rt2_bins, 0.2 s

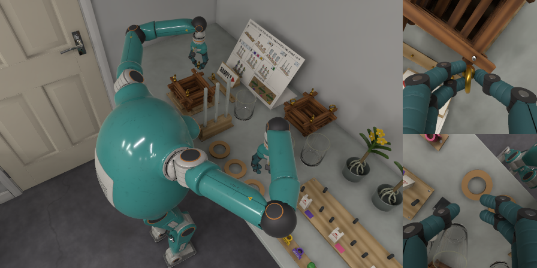R 305 -313 206, -1 -1 -100, -70 71 0, 25, tips 0 -22 146, 12 21 147, -12 20 146. L 454 392 151, 0 1 -100, -54 84 1, 6, tips 0 14 145, 12 -13 146, -12 -6 146. Base. Camera -232 -705 1178, 34 53 -78, 85 -53 1

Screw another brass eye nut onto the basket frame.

0 128 128 128 128 128 128 204 128 128 128 128 128 128 128 128 128 126 128 128 128 128 130 255 128 128 128 128 128 128 128 128 128 128 128 128
